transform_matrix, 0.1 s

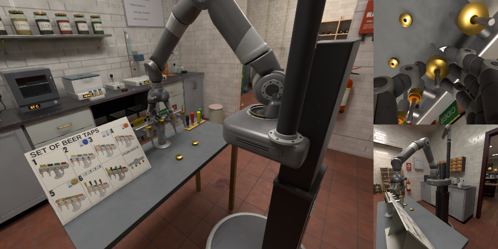R 572 140 1020, 1 0 -100, 83 55 0, 34, tips 0 -27 176, 30 21 177, 0 30 179, -30 20 177. Base. Camera -190 668 1392, 66 -62 -42, -70 -71 -6
matrix: -0.554 0.832 0.007 0.572 0.832 0.554 -0.004 0.140 -0.007 0.003 -1.000 1.020; gripper: 0.034; thumb: 0.000 -0.027 0.176; index: 0.030 0.021 0.177; middle: 0.000 0.030 0.179; ring: -0.030 0.020 0.177
base: 0.000 0.000 0.000

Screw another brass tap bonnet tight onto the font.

matrix: -0.125 0.992 0.011 0.571 0.992 0.125 -0.002 0.141 -0.003 0.011 -1.000 1.018; gripper: 0.020; thumb: 0.000 -0.020 0.173; index: 0.030 0.020 0.177; middle: 0.000 0.018 0.176
